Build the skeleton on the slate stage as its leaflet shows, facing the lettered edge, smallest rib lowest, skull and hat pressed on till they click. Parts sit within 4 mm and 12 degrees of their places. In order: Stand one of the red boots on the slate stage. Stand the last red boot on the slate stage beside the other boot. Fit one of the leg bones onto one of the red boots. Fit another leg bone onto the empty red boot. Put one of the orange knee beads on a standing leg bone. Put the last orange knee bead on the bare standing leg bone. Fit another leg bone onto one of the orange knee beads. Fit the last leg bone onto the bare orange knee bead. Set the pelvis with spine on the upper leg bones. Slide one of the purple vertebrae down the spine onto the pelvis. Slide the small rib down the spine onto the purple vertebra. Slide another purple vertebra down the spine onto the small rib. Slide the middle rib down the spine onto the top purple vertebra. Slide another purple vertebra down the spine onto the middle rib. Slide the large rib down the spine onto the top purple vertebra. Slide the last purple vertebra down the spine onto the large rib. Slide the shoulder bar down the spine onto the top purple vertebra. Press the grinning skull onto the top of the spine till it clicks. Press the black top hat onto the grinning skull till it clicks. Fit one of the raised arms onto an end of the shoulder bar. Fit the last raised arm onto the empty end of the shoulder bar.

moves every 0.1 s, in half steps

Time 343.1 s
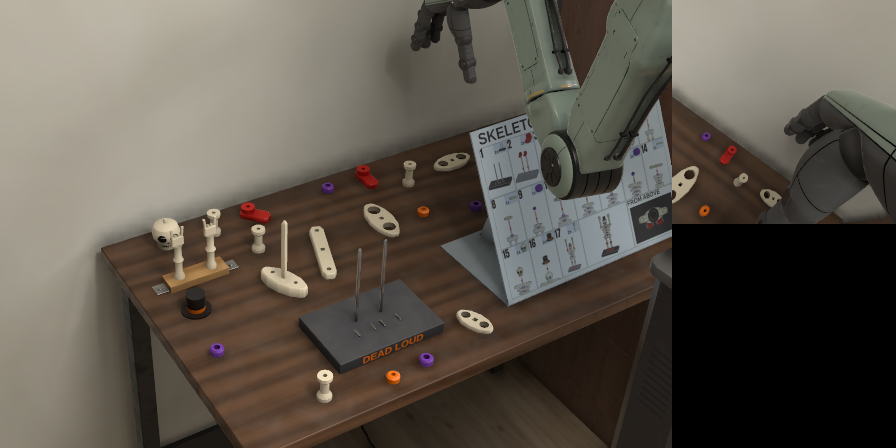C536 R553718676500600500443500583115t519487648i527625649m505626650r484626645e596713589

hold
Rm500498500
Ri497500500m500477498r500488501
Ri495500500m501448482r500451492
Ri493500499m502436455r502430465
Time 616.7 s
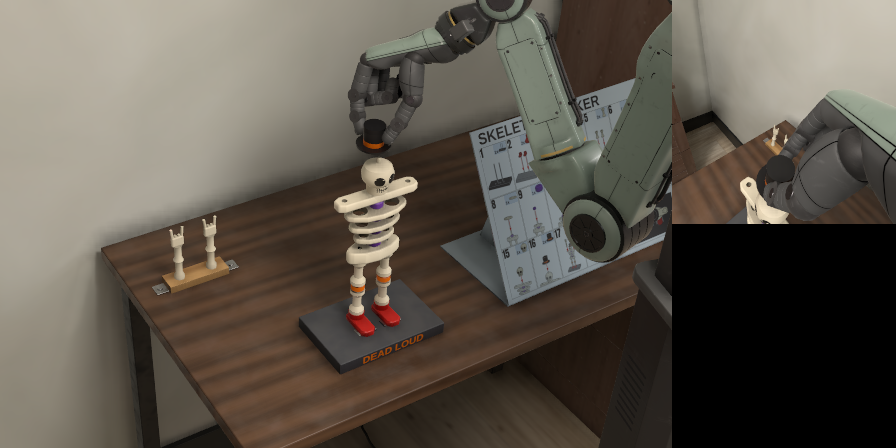C536 R522705595479591464413498548013t520534649i520578650m508554575r486551567e602720564

R510518500497496498500
R502512501
hold
hold
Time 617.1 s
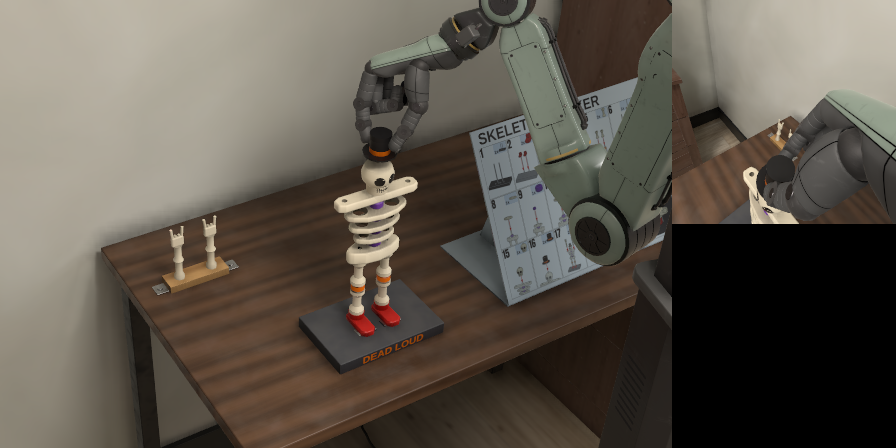C536 R523708595480591463412500547013t520534649i520578650m508554575r486551567e604721563

hold
Rt503520494i503480494m500500501r500500501
R499504502t504529490i505471490
R499506502498500499500t504530489i505471489
R500506503t504530489i506470488
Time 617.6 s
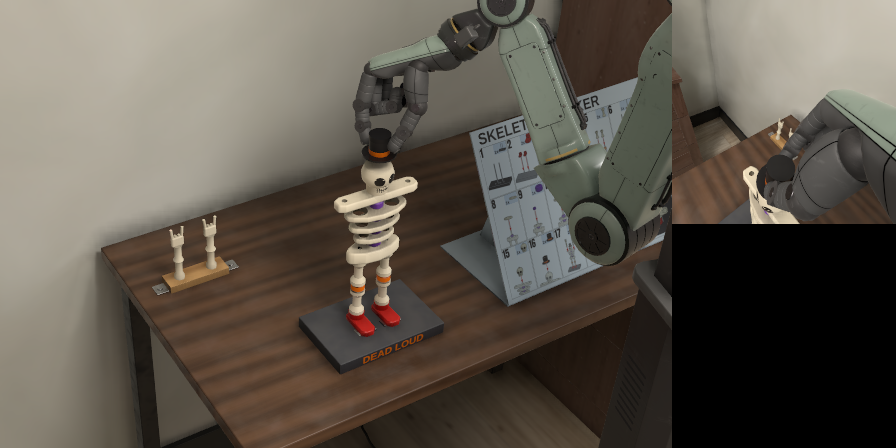C536 R523709595481590462412501547012t520535648i520578650m508554576r486551568e604721563

R499506504
R499508502
R500508500t505529490i499469488m500500499
R501506498
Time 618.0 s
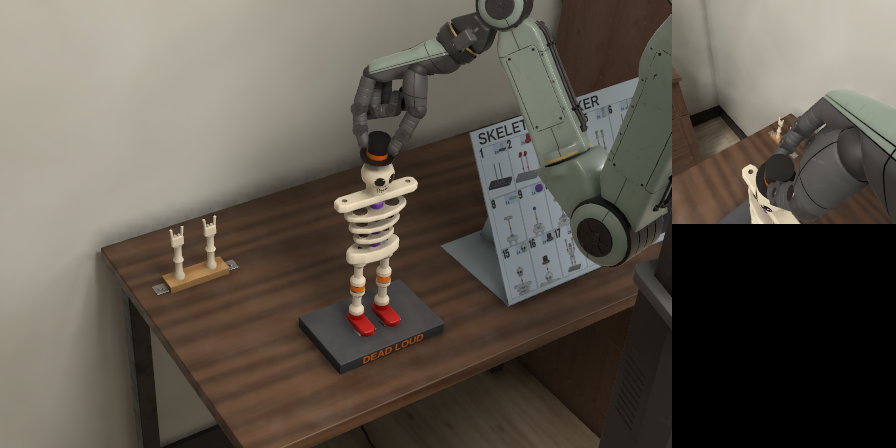C536 R523710595481590462412501547011t517536648i525578651m508554576r486551568e604721562

R500506500t509528490r500500499
R500508500
R500506500
hold
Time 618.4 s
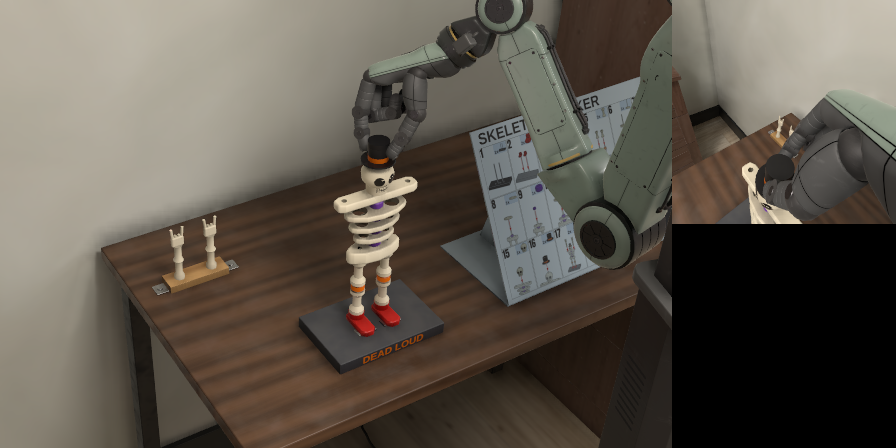C536 R523712595481590462412501547012t522535648i521578650m508554575r486551567e605721561

hold
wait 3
R501500498
hold
hold
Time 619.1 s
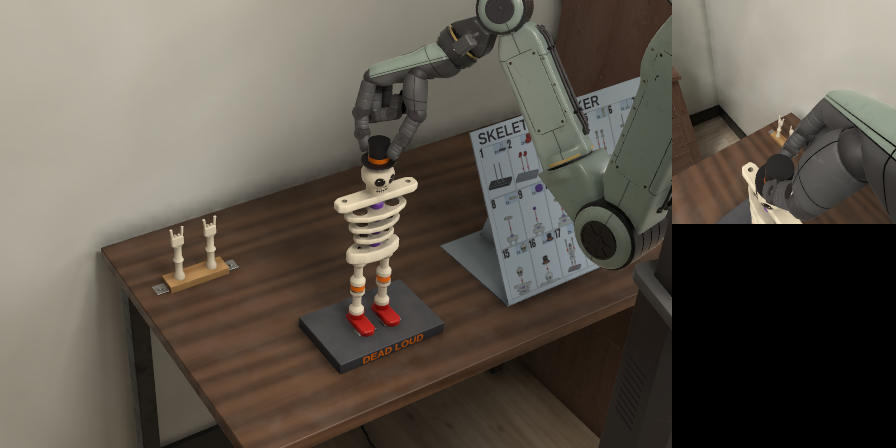C536 R523712595481591462412501547012t522535648i521578650m508554575r486551567e605721561

R500504500
R500510500t503529489
R500512500
R500514500
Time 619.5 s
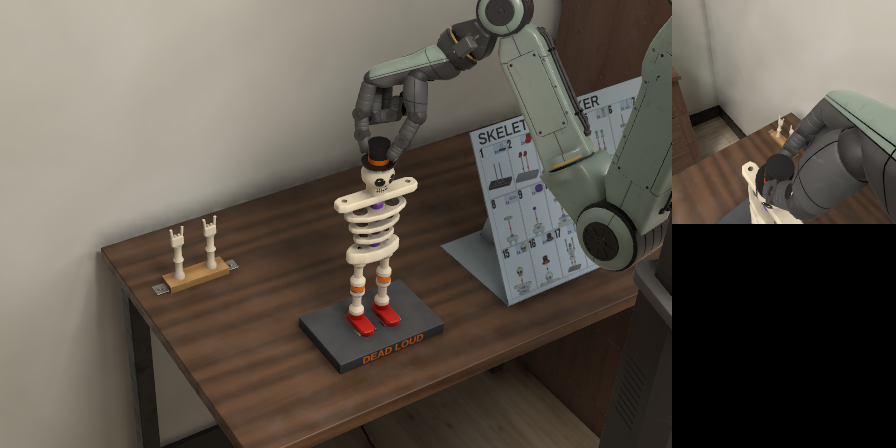C536 R523712595480590462412500547012t522535648i521578650m508554575r486551567e606721561

R498518499
R498522499
R498522499t500529490
hold
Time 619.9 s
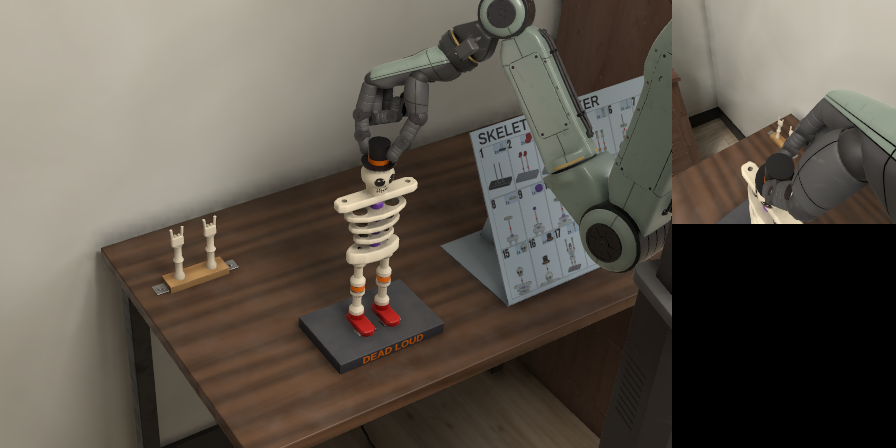C536 R523713595479590462412499547012t523535648i522578650m508554575r486551567e607721560

hold
R498510499t500515496i502484495
R498500499t501500500i500499500
R498500499t501500500i500501500
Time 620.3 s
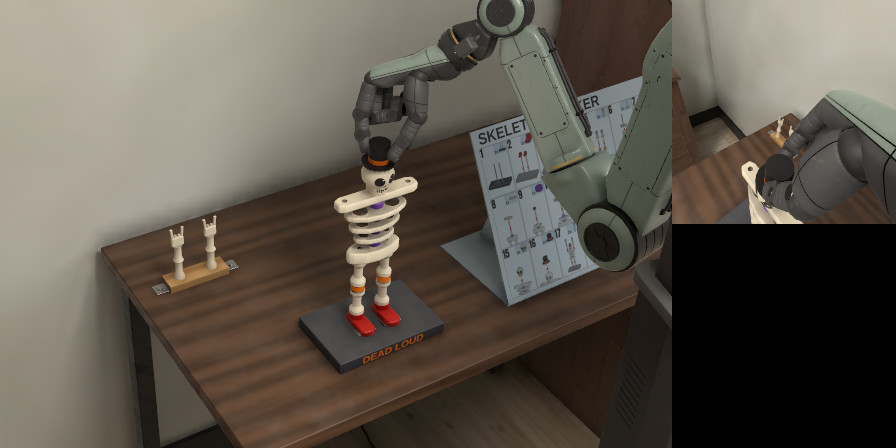C536 R523712595480590462412500547014t522533648i522578650m508554575r486551567e606721561

Rt501500500
Ri500501500
Rt500500499
R498500499t500496500i500504500m500500501r500500501
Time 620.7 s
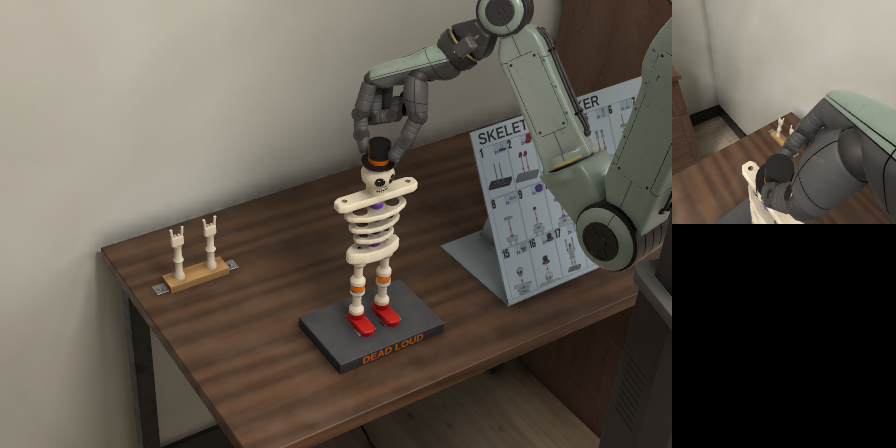C536 R523713595481590462412501547016t523532648i522581650m508554575r486551567e606721561

R499498502t498491500i498509500m500499506r500498506
R504490508i498508499m500499507r501497508
R508482516t498495500i499504499m500500507r501497508
R510478520m500500507r500499506
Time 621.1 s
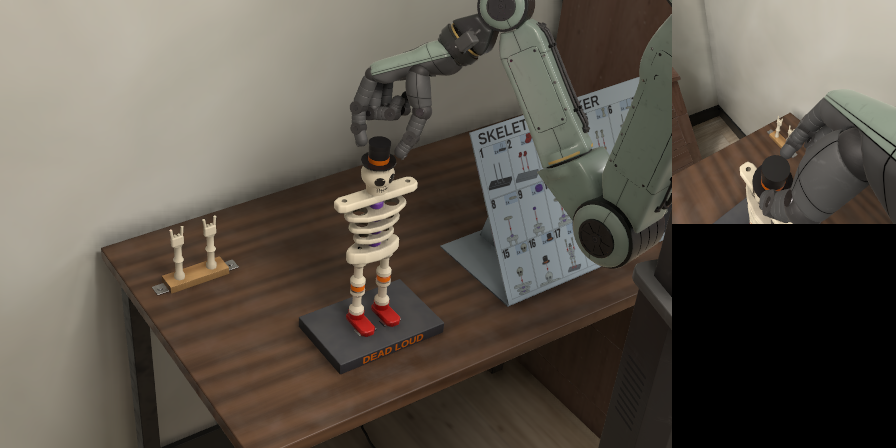C536 R524711597481590462412501547028t521524648i520589650m508553582r487548575e605721563

R510478520t499500500m500500506r500500504
R506486512i499500500m500499505r500501503
hold
Rr500500501
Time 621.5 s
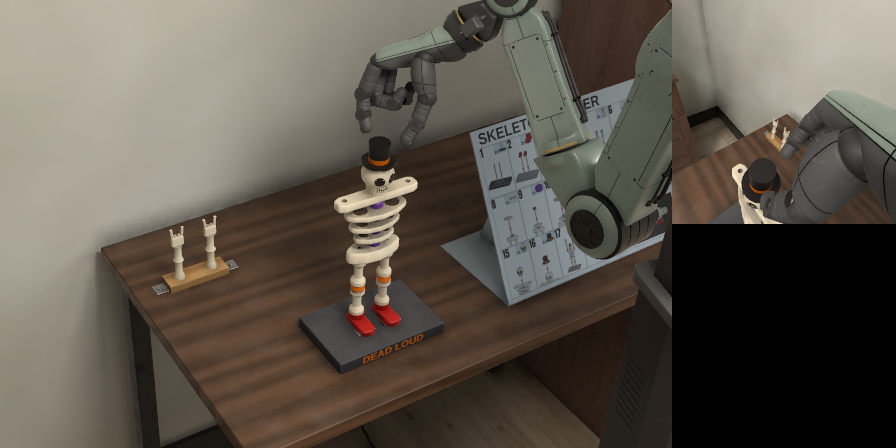C536 R525707600481590462412501547028t520524648i519589650m508552589r487549579e603720566

hold
R499498502t499501500
R489482502503504500500t499505500i500496500
R474464501503508500500t500508500i501492500
